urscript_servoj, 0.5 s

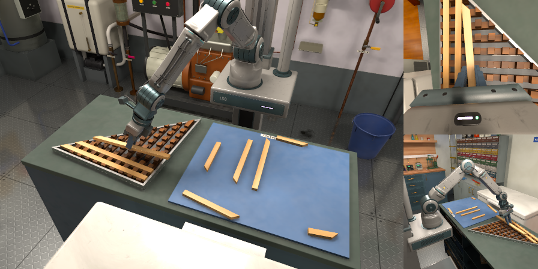R joints 5 46 -22 95 -10 28 -99, 601 -281 73, 10 -40 -91, -99 0 -12, 18. Torso joints 513. Base. Camera 1286 243 791, -73 -27 -63, -35 94 0
servoj([0.0824, 0.8007, -0.3891, 1.6498, -0.1732, 0.4921, -1.7275])
rq_move(214)
set_torso([0.513])
set_base([0.000, 0.000, 0.0000])

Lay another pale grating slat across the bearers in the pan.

servoj([0.1392, 0.8687, -0.3957, 1.5497, -0.1457, 0.5344, -1.6879])
rq_move(255)
set_base([0.000, 0.000, 0.0005])
